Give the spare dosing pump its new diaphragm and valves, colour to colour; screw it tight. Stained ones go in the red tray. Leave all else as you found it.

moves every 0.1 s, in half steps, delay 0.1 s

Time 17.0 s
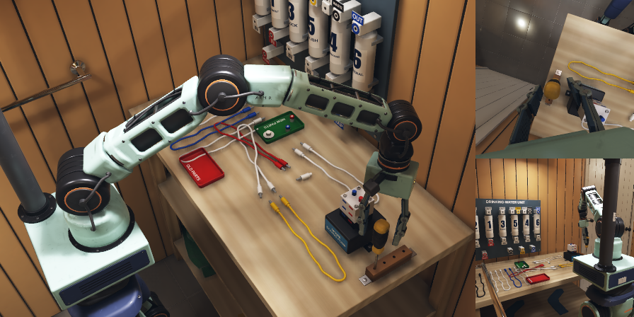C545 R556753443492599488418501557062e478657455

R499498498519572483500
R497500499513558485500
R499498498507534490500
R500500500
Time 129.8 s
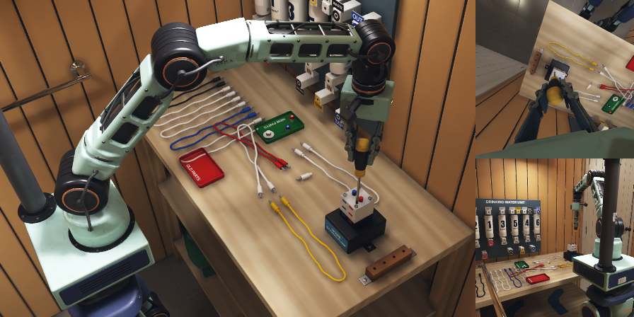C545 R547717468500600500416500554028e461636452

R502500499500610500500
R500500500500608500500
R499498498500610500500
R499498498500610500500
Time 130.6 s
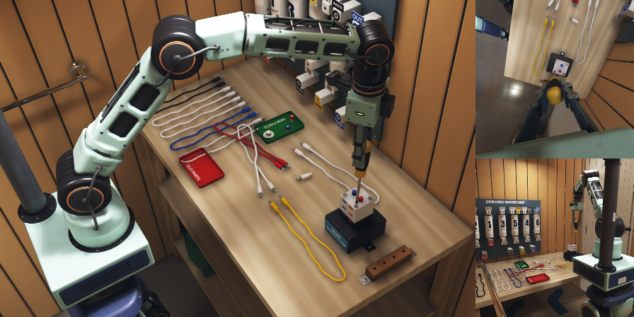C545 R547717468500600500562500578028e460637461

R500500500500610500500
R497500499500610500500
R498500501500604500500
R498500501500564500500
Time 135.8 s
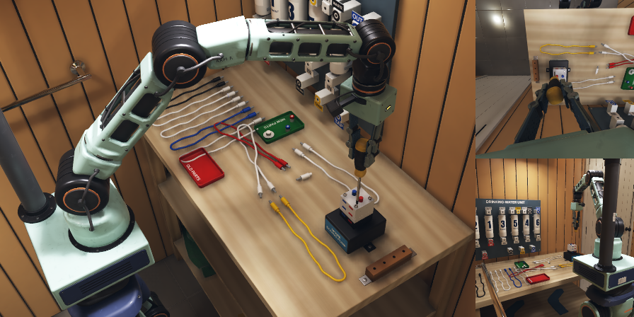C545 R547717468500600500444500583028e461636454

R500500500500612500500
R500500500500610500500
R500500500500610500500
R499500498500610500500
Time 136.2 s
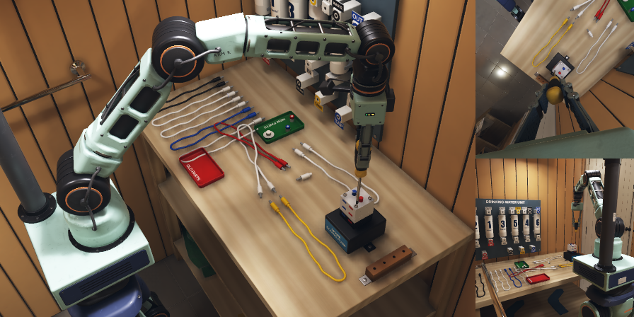C545 R547717468500600500525500597028e460636458

R497500499498610501500
R497500499498612501500
R500502500500610500500
R498502501500612500500
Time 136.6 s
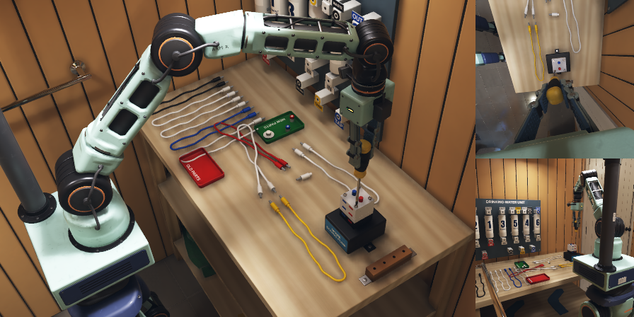C545 R547717468500600500589500546028e460637463

R498504501500602500500
R500510500500562500500
R500516500500514500500
R500512500500458500500
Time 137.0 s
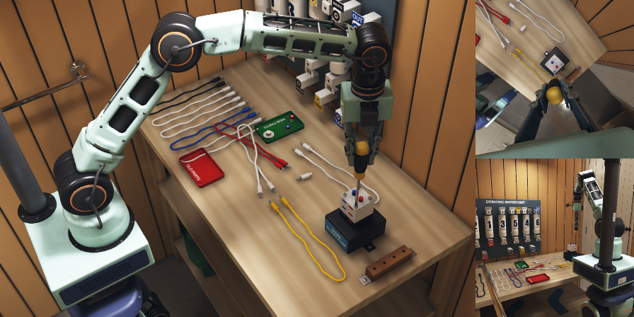C545 R547719468500600500600500501028e459638466

R500508500500412500500
R500506500500392500500
R499506498500388500500
R499506498500388500500
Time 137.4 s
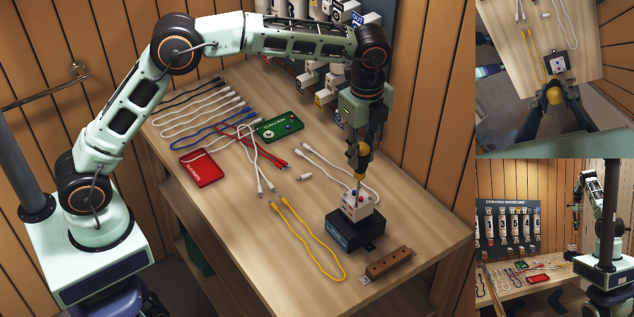C545 R547719468501600500574499567028e459636462

R501506497501386502500
R502506499499386503500
R499506498498386501500
R497506499500386500500
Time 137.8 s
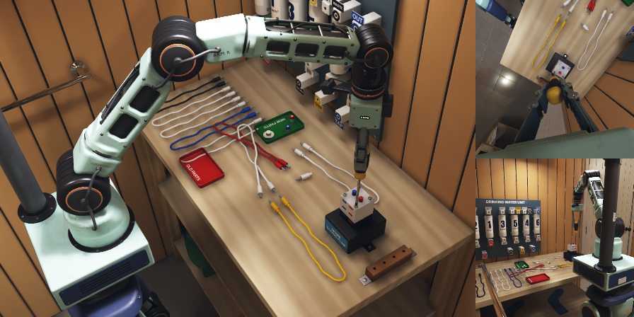C545 R547719469500600500499500600028e460636457

R499506498500390500500
R501506497498388501500
R501506497498388501500
R501506497498388501500
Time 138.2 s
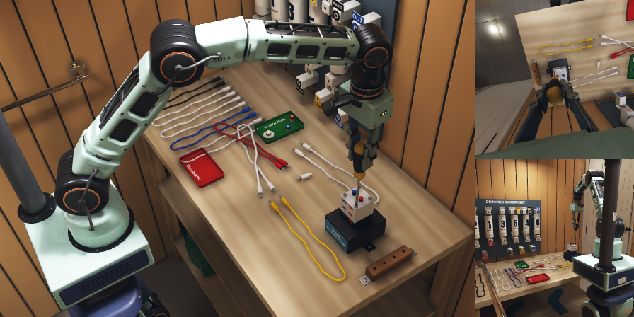C545 R547719469500600501425500567028e461636453

R501506497498388501500
R499506498498386501500
R499506498500386500500
R500506496500390500500
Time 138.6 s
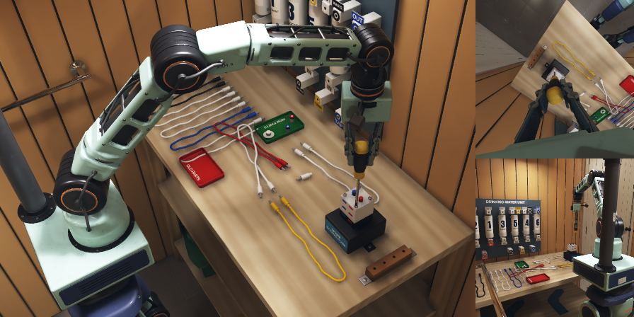C545 R547719469500600500400500499028e461636449

R501506497498388501500
R501506497498386501500
R501506497500388500500
R500506496500388500500
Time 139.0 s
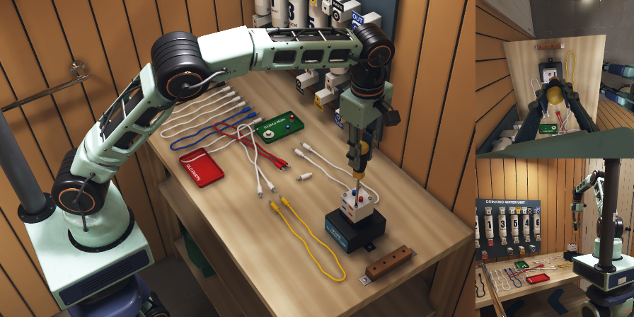C545 R547719468500600500441500419028e463637444

R499506498500394500500
R499506498498434501500
R501506497498476501500
R501506497
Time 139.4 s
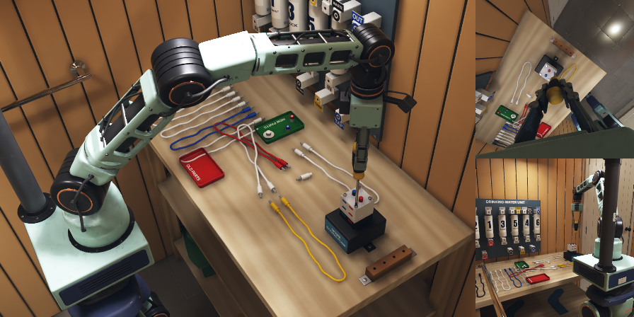C545 R547719468500600500487500401028e463638441

hold
hold
R499496498
R499486498500508500500
R499484498500546500500
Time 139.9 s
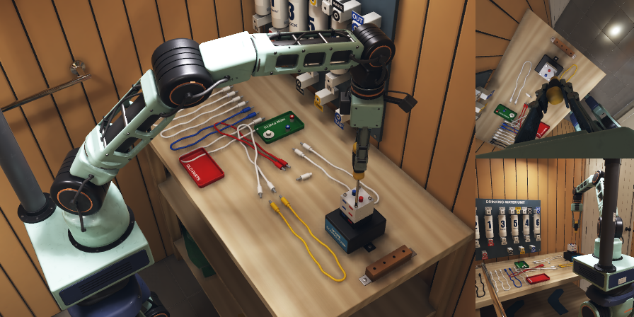C545 R547719468500600500487500401028e463638441

R501492502498588501500
R502498504498606501500
R502500504500610500500
R500498500500608500500
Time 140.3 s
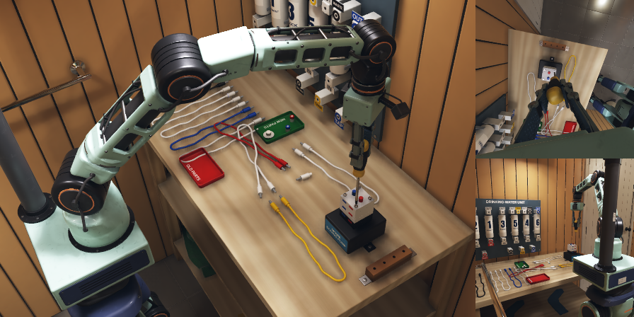C545 R547717469500600500430500429028e462637446

R502498499500610500500
R502500499498610501500
R500500500498608501500
R501500502500610500500
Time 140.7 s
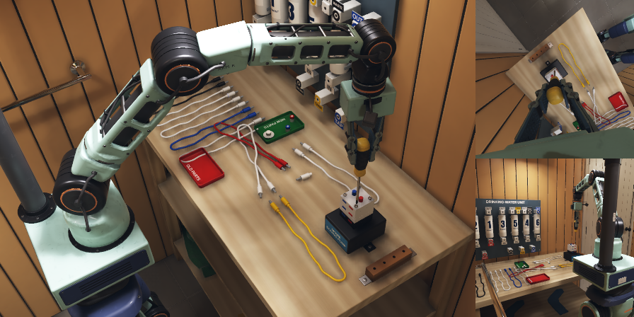C545 R547717468499600500400499505028e462637450

R500500500500610500500
R501500497500612500500
R502500499498612501500
R500500500498612501500
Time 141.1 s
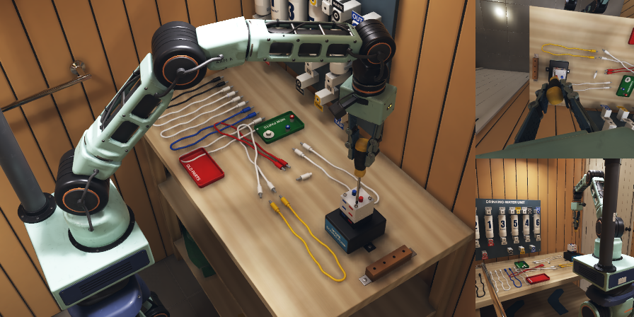C545 R547717468500600500436500577028e461636454

R500500500500610500500
R499500498500608500500
R499498498500610500500
R500500500500610500500
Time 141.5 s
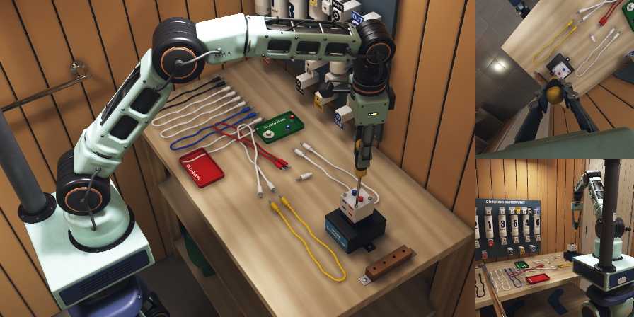C545 R547717468500600500515500599028e460637458

R500500500498610501500
R497500499498612501500
R498502501500610500500
R498502501500610500500
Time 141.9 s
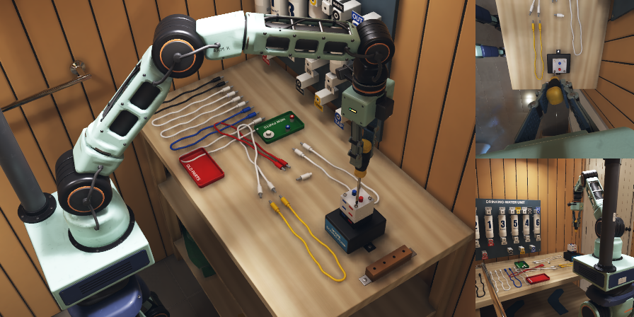C545 R547717468500600500583500555028e460637463

R500504500500602500500
R500510500500562500500
R497516499500516500500
R499512498500458500500
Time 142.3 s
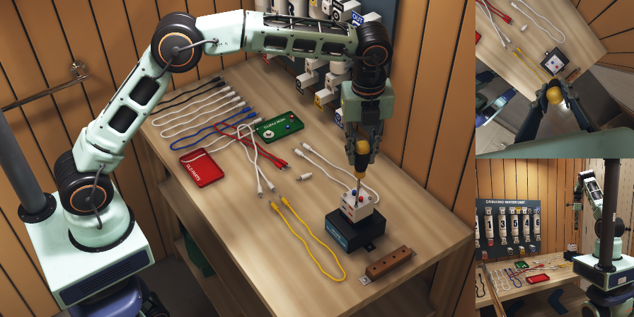C545 R547719468500600500600500500028e459638465

R500508500500412500500
R500508500500392500500
R500508500500388500500
R500508500500384500500
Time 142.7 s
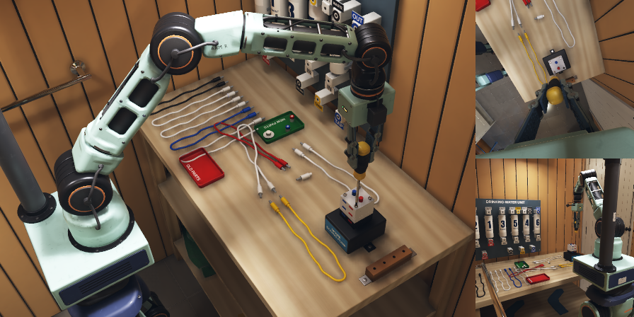C545 R547719468501600500581499559028e459636461

R502508499498388501500
R501508497498388501500
R499506498500388500500
R499506498500388500500
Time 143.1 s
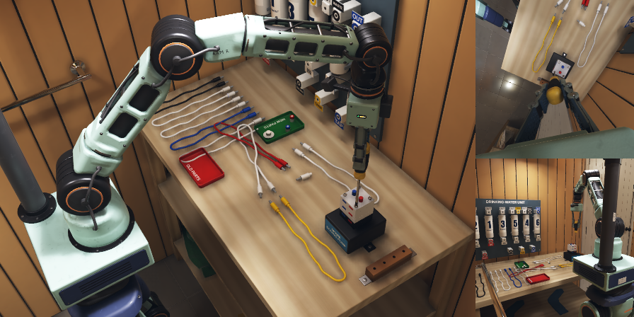C545 R547719468501600500510500600028e460636457

R501506497498388501500
R501506497498388501500
R501506497498386501500
R501506497498388501500
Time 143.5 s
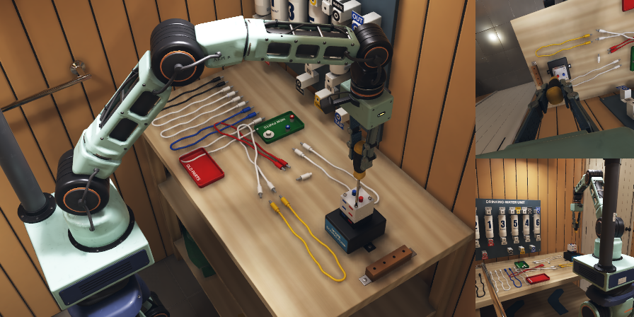C545 R547719468500600500441500581028e460636454

R501506497498390501500
R501506497500388500500
R500506496500388500500
R499506498498386501500
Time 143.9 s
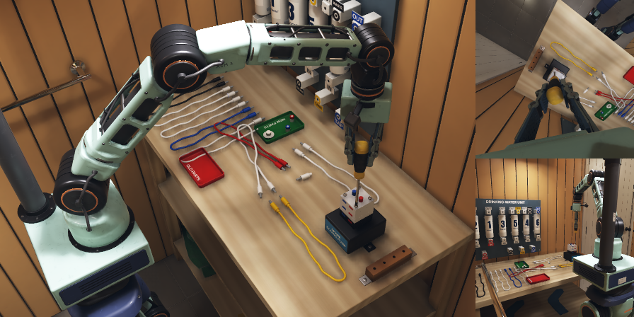C545 R547719468500600501400500500028e462636448

R499506498497388499500
R501506497500386500500
R501506497500386500500
R501506497500388500500
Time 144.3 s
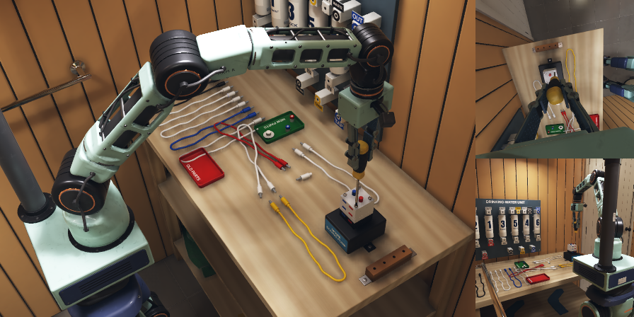C545 R547719468500600501433500425028e463637444

R499506498500396500500
R501506497500432500500
R501506497498474501500
hold
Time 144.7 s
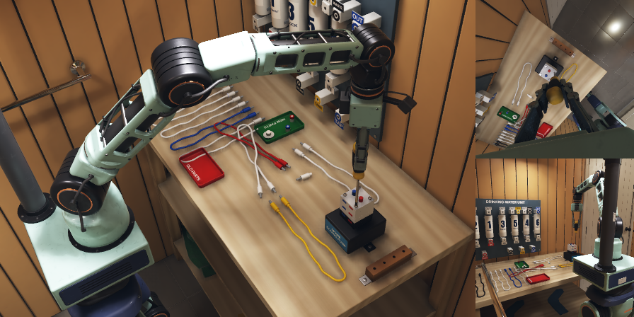C545 R547719468500600501486501401028e463638441

hold
R499496498
R499486498498508501500
R500484500498546501500
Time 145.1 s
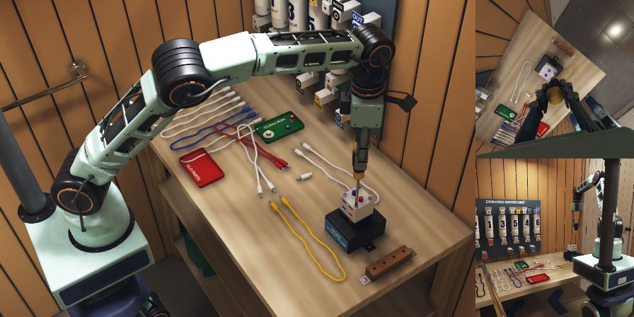C545 R547718468500600500485500401028e463638441

R501492502500586500500
R501498502500606500500
R501500502500612500500
R501498502499612498500
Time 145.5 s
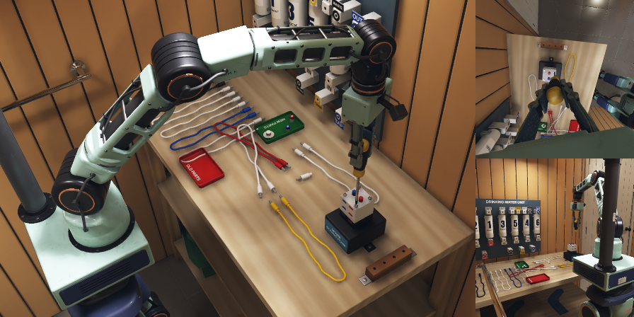C545 R547717468500600500430500429028e463637444

R502498499498610501500
R502500499500610500500
R503502501500610500500
R500500500500610500500
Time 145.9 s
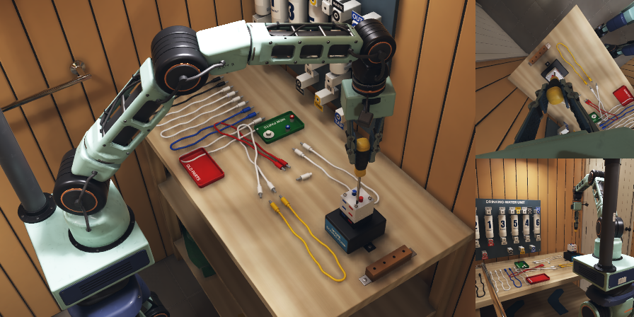C545 R547717468500600500401500514028e461636450

R500498500500612500500
R500500500500610500500
R500500500498610501500
R500500500498610501500
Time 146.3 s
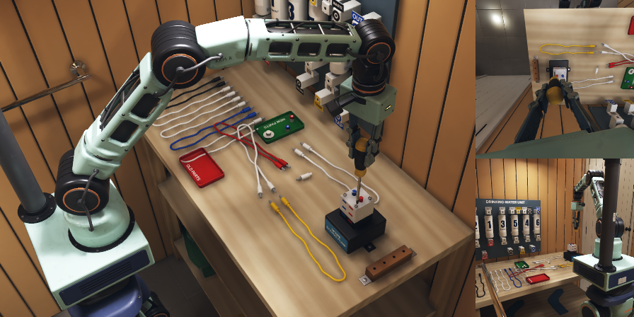C545 R547717468500600500445500584028e461636454

R502500499500610500500
R499500498500610500500
R499500498500610500500
R500500500500610500500
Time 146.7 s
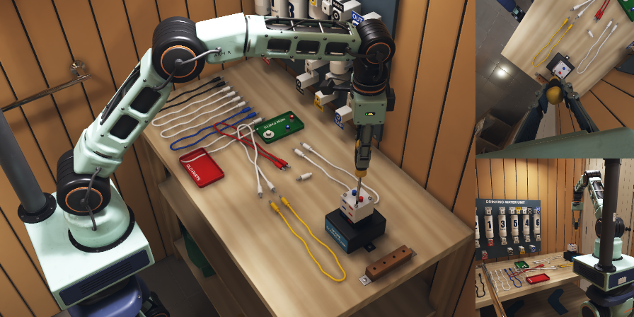C545 R547717468500600500514500599028e460636457

R499500498500610500500
R497500499500608500500
R498500501500610500500
R498502501500612500500
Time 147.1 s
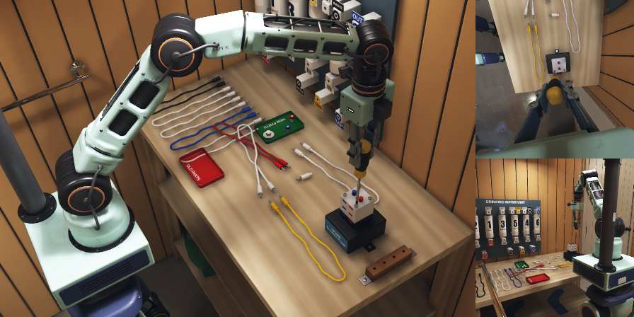C545 R547717468500600500588500547028e460637463

R498504501500604500500
R500510500500562500500
R500516500500514500500
R499512498500458500500
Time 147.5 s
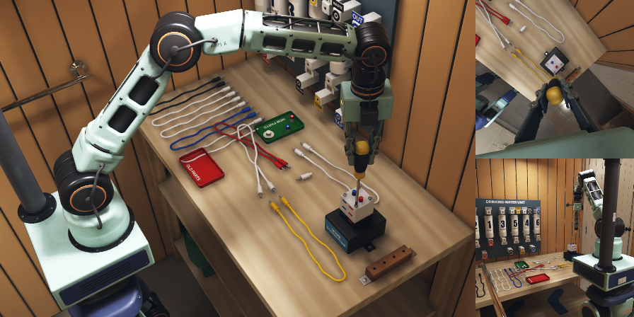C545 R547719468500600500600500501028e459637465

R500508500500412500500
R500508500498390501500
R500508500498388501500
R499508498500388500500
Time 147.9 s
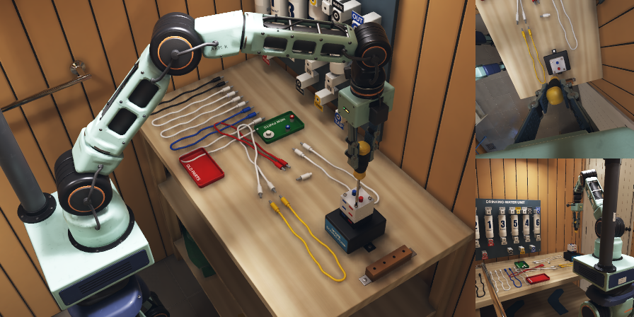C545 R547719469501600500574500567028e459636462

R501508497501388502500
R501508497499386503500
R499508498498388501500
R499508498500386500500
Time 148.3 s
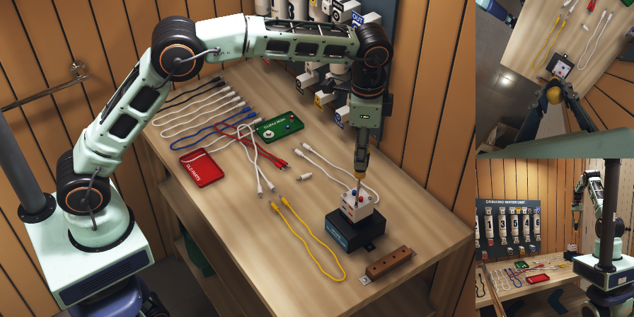C545 R547719468500600500500500600028e460636457

R501506497500386500500
R501506497498388501500
R499506498498388501500
R499506498498386501500
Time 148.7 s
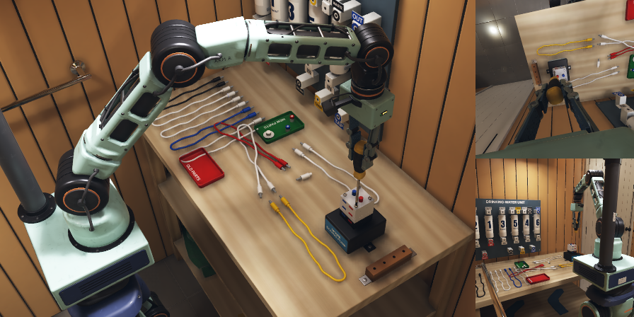C545 R547719468500600500433500574028e461636454

R501506497500388500500
R501506497500388500500
R501506497498388501500
R501506497498388501500
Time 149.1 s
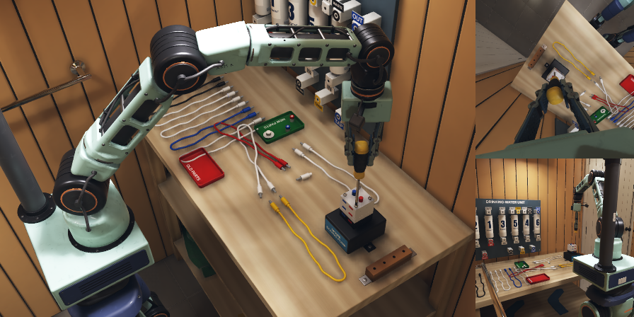C545 R547719468500600501400500500028e461636449

R501506497500388500500
R498506496500386500500
R499506498500388500500
R499506498500386500500e507508471
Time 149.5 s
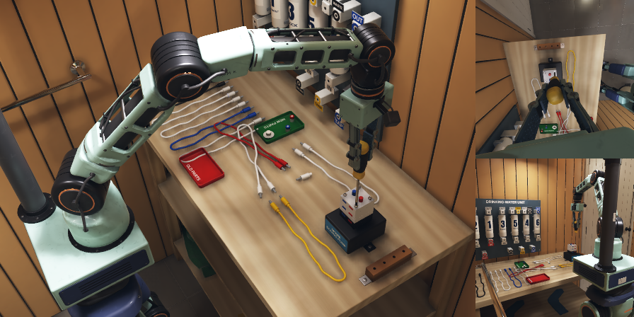C545 R547719468500600500441500419028e463637444

R501506497500394500500
R501506497500434500500
R501506497498476501500
hold
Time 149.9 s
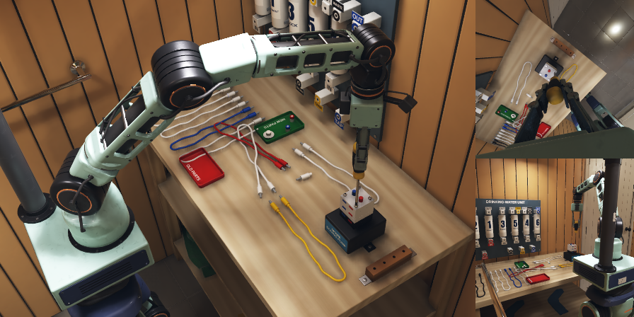C545 R547719468500600501487501401028e464638440

hold
R499496498
R499486498498506501500
R499484498498546501500
R499492503500588500500
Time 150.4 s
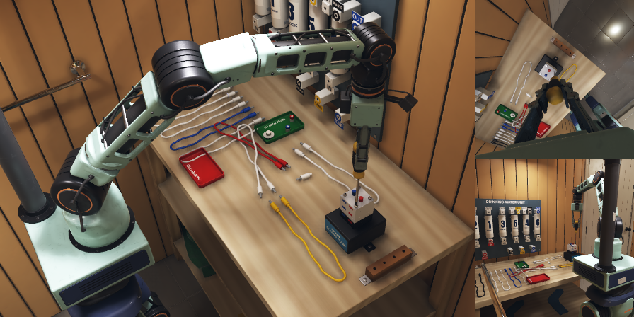C545 R547717468500600500481500402028e463638441

R502498504499606498500
R501500502500610500500
R500498500500610500500
R502498499500610500500
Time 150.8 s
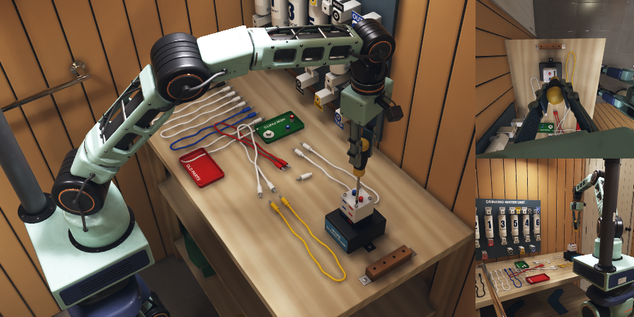C545 R547717469500600500416500445028e462637446

R503500501500610500500
R503500501498612501500
R500500500498610501500
R500500500500608500500
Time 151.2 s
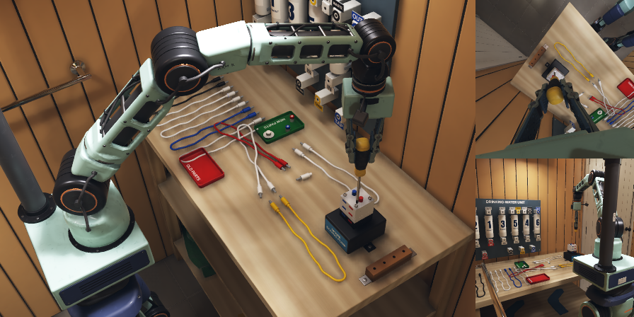C545 R547717469500600500403500526028e462637450

R500500500500610500500
R500500500500610500500
R500500500500608500500
R499498498500610500500
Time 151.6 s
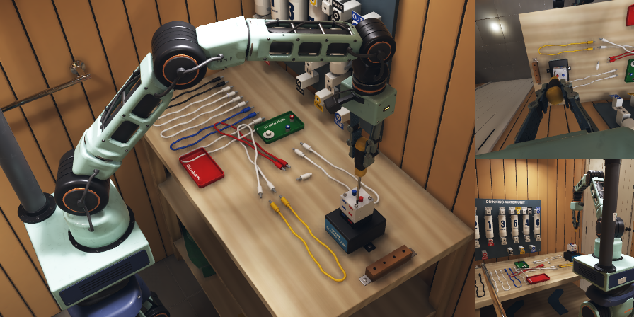C545 R547717469500600500445500583028e461636453

R499498498500612500500
R500500500500612500500
R500500500500610500500
R500500500498610501500
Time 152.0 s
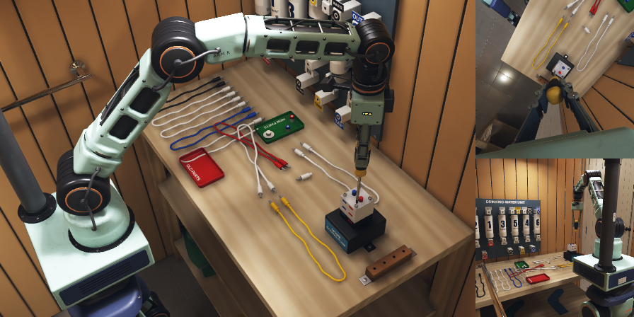C545 R547717468500600500535500594028e460636459

R499502498498610501500
R499502498500610500500
R497502499500608500500
R498504501500602500500
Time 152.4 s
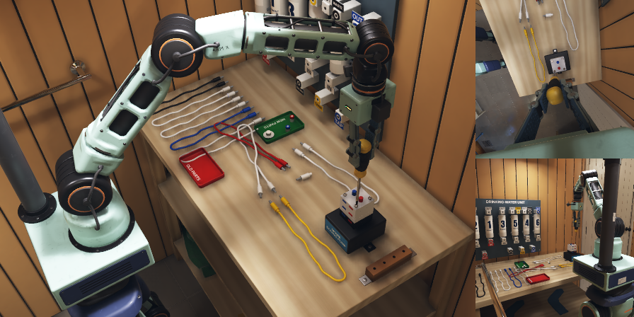C545 R547717468500600500593500537028e460637463

R499510503500564500500
R500516500500514500500
R500512500500456500500
R500508500500412500500
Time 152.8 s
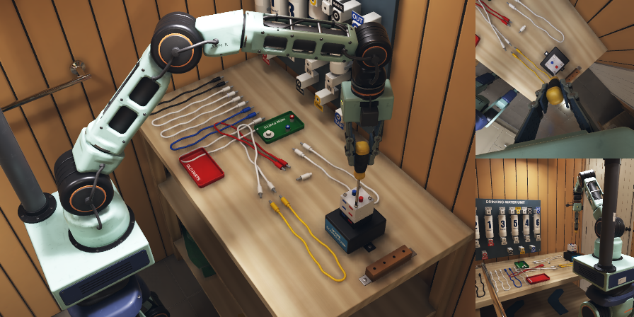C545 R547719468500600500600500505028e460637464

R500508500500392500500
R499508498500388500500
R499508498500388500500
R501508497501388502500
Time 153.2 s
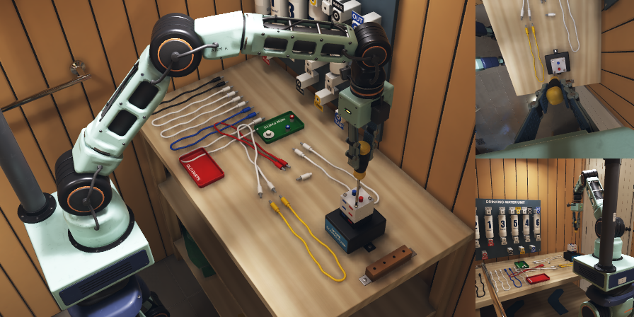C545 R547719468501600500566499575028e459636459

R502508499499388503500
R500508500498388501500
R499506498500388500500
R498506496500388500500
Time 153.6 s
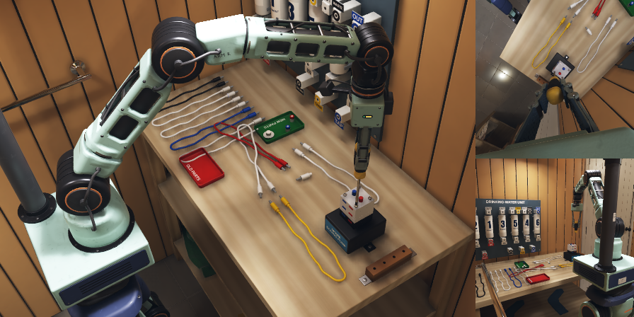C545 R547719469500600500489500599028e460636455

R501506497498390501500
R501506497498386501500
R501506497498386501500
R501506497500388500500
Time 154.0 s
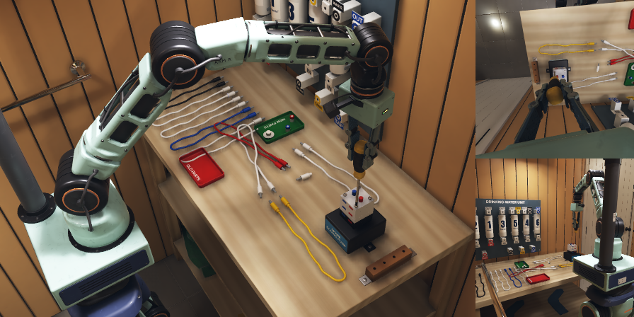C545 R547719468500600500419500558028e461636451

R501506497500388500500
R501506497498388501500
R499506498498388501500
R499506498500388500500
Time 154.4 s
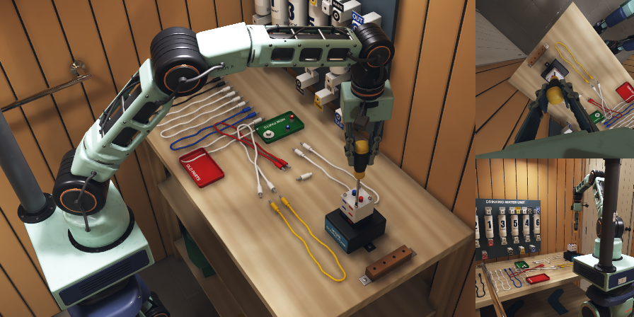C545 R547719468500600500401500490028e462637448

R501506497500388500500
R501506497500386500500
R501506497500388500500
R499506498500394500500
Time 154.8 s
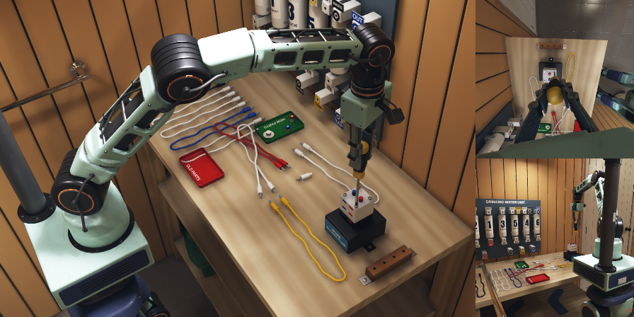C545 R547719468500600500451500413028e463638442

R499506498500436500500
R502506499498476501500
R502506499
hold
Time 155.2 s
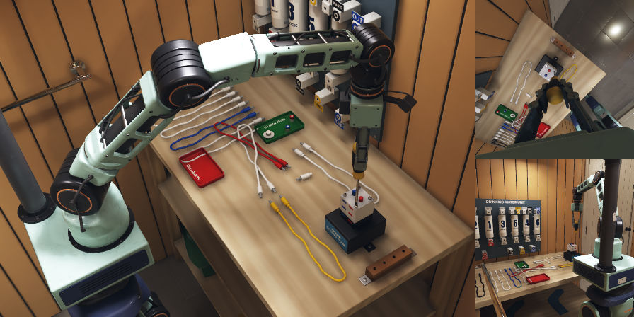C545 R547719468500600500487500401028e464638441

R499504498
R499494498
R501486497500506500500
R500484500500546500500
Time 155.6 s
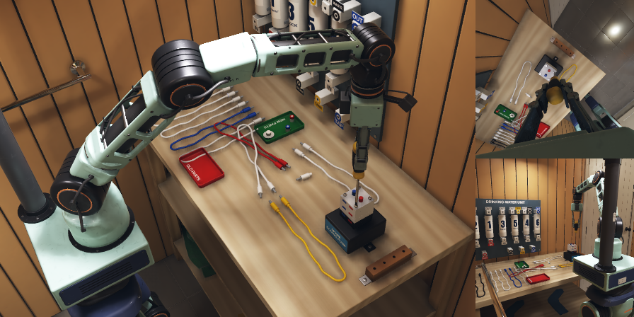C545 R547718468500600500487500401028e463638441

R498492501500588500500
R501498502500606500500
R501500502498610501500
R503498501498610501500
